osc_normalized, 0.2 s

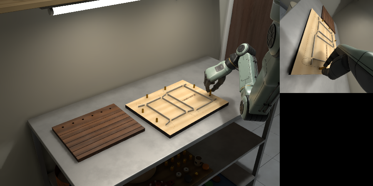R 567 -273 57, 31 -15 -94, 43 90 0, 0, tips 20 44 148, 22 68 150, 8 54 77, -13 51 68. Camera -299 771 798, 71 -49 -50, -57 -82 -1

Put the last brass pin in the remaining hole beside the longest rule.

[0.006, 0.002, -0.023, 0.000, 0.000, 0.000, 1.00, 0.000, 0.000, 0.000, 0.000, 0.000, 0.000, 0.000, 0.000, 0.000, 0.000, 0.000, 0.000]
